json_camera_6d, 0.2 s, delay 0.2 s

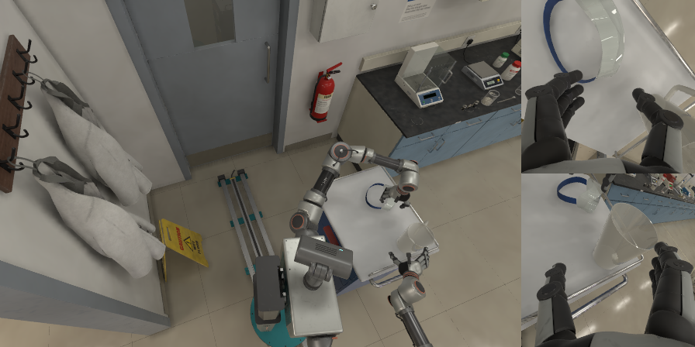R 688 377 1297, 39 -38 84, 87 -16 -47, 126, tips 0 -75 145, 23 74 147, 0 74 147, -23 74 147. L 694 149 1461, 10 48 87, 82 46 -35, 74, tips 0 47 145, 23 -45 147, 0 -45 147, -23 -45 147. Base. Camera 2361, 0 -53 -85
{"right": {"position": [0.688, 0.377, 1.297], "rotation": [-0.308, -0.913, -0.268, 0.869, -0.156, -0.469], "gripper": 0.126, "thumb": [0.000, -0.075, 0.145], "index": [0.023, 0.074, 0.147], "middle": [0.000, 0.074, 0.147], "ring": [-0.023, 0.074, 0.147]}, "left": {"position": [0.694, 0.149, 1.461], "rotation": [0.567, -0.747, 0.347, 0.817, 0.459, -0.348], "gripper": 0.074, "thumb": [0.000, 0.047, 0.145], "index": [0.023, -0.045, 0.147], "middle": [0.000, -0.045, 0.147], "ring": [-0.023, -0.045, 0.147]}, "base": [0.000, 0.000, 0.000]}

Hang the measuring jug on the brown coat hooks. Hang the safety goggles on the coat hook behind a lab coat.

{"right": {"position": [0.693, 0.378, 1.304], "rotation": [-0.069, -0.902, -0.425, 0.883, 0.143, -0.447], "gripper": 0.126, "thumb": [0.000, -0.075, 0.145], "index": [0.023, 0.074, 0.147], "middle": [0.000, 0.074, 0.147], "ring": [-0.023, 0.074, 0.147]}, "left": {"position": [0.712, 0.136, 1.480], "rotation": [0.455, -0.825, 0.336, 0.886, 0.380, -0.266], "gripper": 0.075, "thumb": [0.000, 0.047, 0.145], "index": [0.023, -0.045, 0.147], "middle": [0.000, -0.045, 0.147], "ring": [-0.023, -0.045, 0.147]}, "base": [0.000, 0.000, 0.000]}
